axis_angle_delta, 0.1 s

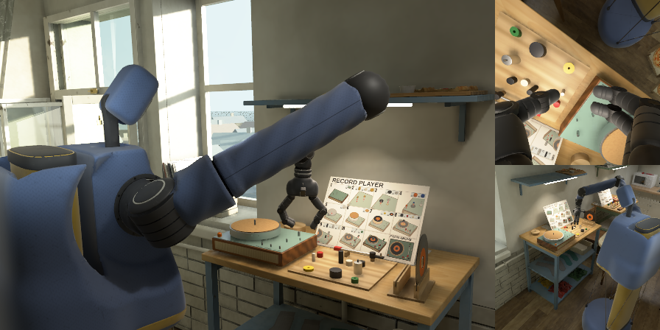R 693 -72 163, -1 4 -100, -68 73 4, 53, tips 0 -42 168, 15 34 162, -15 33 161. Base. Camera -401 -1168 623, 61 78 -15, 78 -62 -3

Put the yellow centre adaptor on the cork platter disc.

position: -0.3 -2.4 -2.5; rotation: -0.30 -0.16 0.94 6.4; gripper: 4.1; thumb: 0.0 1.0 -1.0; index: 0.0 -0.3 -0.2; middle: 0.0 -0.2 -0.1
base: 0.0 0.0 0.0
